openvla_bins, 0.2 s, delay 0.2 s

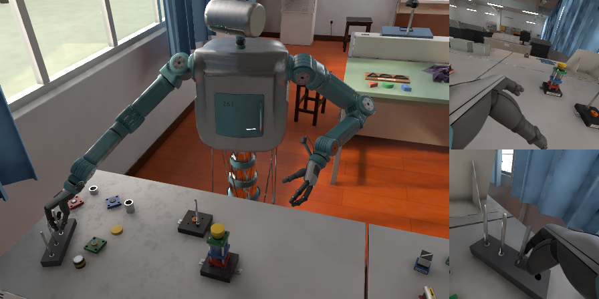R -593 278 1277, 9 99 10, -98 11 -16, 0, tips 15 37 124, 17 55 125, 6 44 71. L 231 149 1279, -76 58 29, -10 -54 83, 96, tips 15 12 123, 21 -106 124, 4 -106 125. Base. Camera 1770, -4 -83 -55

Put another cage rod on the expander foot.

128 126 127 128 128 128 0 128 128 128 128 128 128 128 128 127 128 128 128 128 128 128 255 128 128 128 128 128 128 128 128 128 128 128 128
